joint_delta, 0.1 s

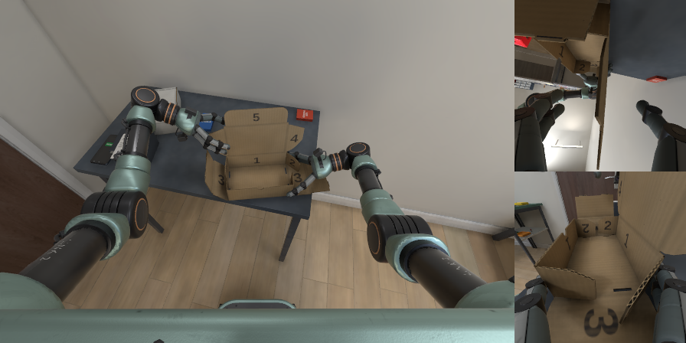R joints 33 9 42 76 -94 -17, 558 -104 810, -5 94 -34, 100 6 0, 126, tips 0 -80 143, 12 78 145, -12 75 146. L joints 42 8 57 70 -101 -168, 612 97 945, -6 -89 -45, 100 -1 -10, 104, tips 0 61 146, 12 -60 147, -12 -60 147. Torso joints 694. Base. Head 0 55. Camera 127 -1 1444, 57 0 -82, 0 -100 0

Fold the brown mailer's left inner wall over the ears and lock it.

R500500501500500500498t500503501i500497501m500499501 L519539492531474502501t500500500i500500500m500500500 B500500500 E500500
